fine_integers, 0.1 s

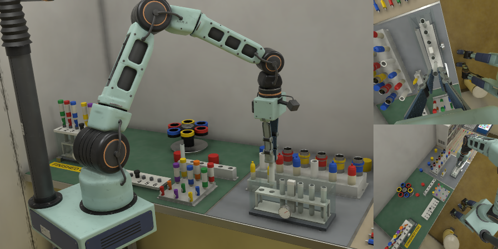R 501 -154 1052, 0 0 -100, -96 -26 0, 15. Base. Camera -589 -1055 1640, 62 72 -32, 74 -67 -7
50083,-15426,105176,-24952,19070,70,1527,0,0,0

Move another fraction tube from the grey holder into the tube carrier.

49992,-15386,104675,-24952,19072,71,1260,11,6,0
